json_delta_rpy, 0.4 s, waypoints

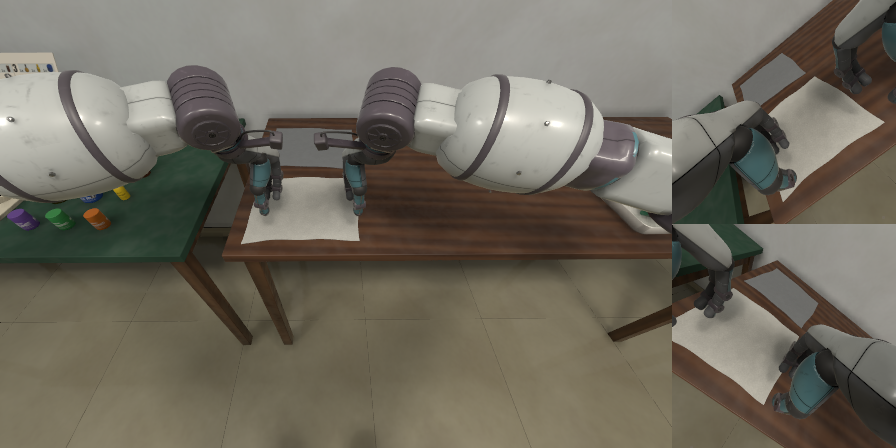R 664 -43 914, -18 -2 -98, 98 11 -18, 39, tips 21 29 153, 30 88 155, 5 88 154. L 662 156 916, -18 2 -98, -98 11 18, 39, tips 22 -28 153, 30 -88 155, 6 -88 154. Base. Head 0 49. Camera 233 1 1321, 66 0 -75, 0 -100 0

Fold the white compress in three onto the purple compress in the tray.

{"right": {"position": {"x": 0.0, "y": -0.5, "z": 0.0}, "thumb": {"thumb_x": 0.2, "thumb_y": 0.1, "thumb_z": 0.0}, "index": {"index_x": 0.0, "index_y": 0.1, "index_z": 0.0}, "middle": {"middle_x": 0.0, "middle_y": -0.4, "middle_z": -0.1}}, "left": {"position": {"x": 0.0, "y": -0.5, "z": 0.1}, "rotation": {"roll": 0.1, "pitch": 0.0, "yaw": 0.0}, "thumb": {"thumb_x": 0.2, "thumb_y": 0.1, "thumb_z": 0.0}, "index": {"index_x": -0.1, "index_y": 0.4, "index_z": 0.0}, "middle": {"middle_x": 0.0, "middle_y": 0.4, "middle_z": -0.1}}, "base": {"forward": 0.0, "left": 26.4, "turn_left": 0.0}, "head": {"pan": 0.1, "tilt": -0.1}}
